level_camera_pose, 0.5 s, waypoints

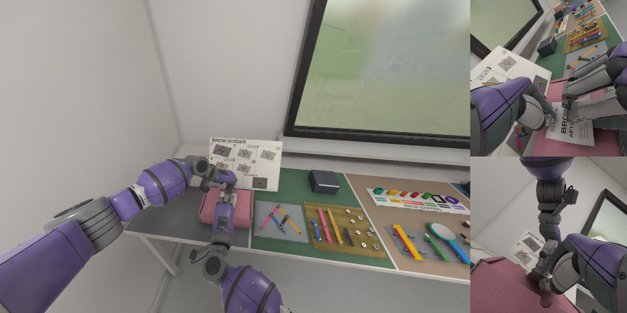R -40 533 356, 9 56 82, 6 -83 55, 17, tips 15 29 125, 21 61 125, 4 61 126, -13 62 122. L -29 548 423, 1 100 3, -90 2 -43, 0, tips 14 -44 123, 21 -50 125, 4 -49 125, -13 -51 122. Base. Camera 636, 0 64 77, 100 0 0
R490633339509556582506417555017t500500500i500500500m500500500r500500500 L493637356501600503410502457000t500500500i500500500m500500500r500500500 B500500500

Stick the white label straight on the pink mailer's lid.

R490633338509556582505417556014t500503499 L492639355500600503410501456000t503481492i499511495m500504497
